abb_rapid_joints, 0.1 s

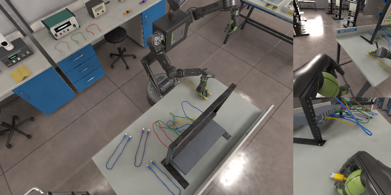R joints 33 -4 -48 69 -30 -101 146, 562 -89 14, 63 -5 -78, -6 -100 1, 14, tips 16 26 124, 15 67 126, 6 43 74, -10 40 66, -21 39 59. L joints 127 15 110 104 -102 -104 -101, 328 419 288, -12 -64 -76, -99 17 2, 14, tips 15 -26 124, 15 -67 126, 7 -44 74, -10 -40 66, -21 -39 60. Torso joints 449. Base. Camera 810 -914 1322, -40 29 -87, 67 74 -6
T_ROB_R: MoveAbsJ [33.4,-3.6,-48.4,69.2,-30.0,-100.9,145.9], vmax, fine, tool0;
T_ROB_R: g_MoveTo 14.2;
T_ROB_R: Set_thumb [15.7,26.0,124.0];
T_ROB_R: Set_index [15.2,67.0,125.5];
T_ROB_R: Set_middle [6.2,43.3,73.8];
T_ROB_R: Set_ring [-9.7,40.0,65.8];
T_ROB_R: Set_little [-21.2,39.4,59.4];
T_ROB_L: MoveAbsJ [126.8,15.4,110.2,103.7,-102.0,-104.2,-101.4], vmax, fine, tool0;
T_ROB_L: g_MoveTo 14.3;
T_ROB_L: Set_thumb [15.4,-26.3,124.5];
T_ROB_L: Set_index [15.3,-67.3,125.6];
T_ROB_L: Set_middle [6.6,-43.8,74.4];
T_ROB_L: Set_ring [-9.9,-40.1,65.9];
T_ROB_L: Set_little [-21.0,-39.4,59.5];
Set_torso [448.8];
Set_base [0.0,0.0,0.0];

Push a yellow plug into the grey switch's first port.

T_ROB_R: MoveAbsJ [34.3,-2.8,-50.0,69.5,-28.2,-101.7,146.7], vmax, fine, tool0;
T_ROB_R: g_MoveTo 8.4;
T_ROB_R: Set_thumb [14.7,29.8,124.0];
T_ROB_R: Set_index [15.2,61.9,125.5];
T_ROB_R: Set_middle [6.1,43.2,73.8];
T_ROB_R: Set_ring [-9.8,40.0,65.7];
T_ROB_R: Set_little [-21.0,39.5,59.5];
T_ROB_L: g_MoveTo 14.2;
T_ROB_L: Set_thumb [15.4,-26.4,124.5];
T_ROB_L: Set_index [15.1,-67.1,125.6];
T_ROB_L: Set_middle [6.6,-43.9,74.6];
T_ROB_L: Set_ring [-9.9,-40.0,65.5];
T_ROB_L: Set_little [-20.7,-39.4,59.6];
Set_base [0.0,-0.2,0.0];
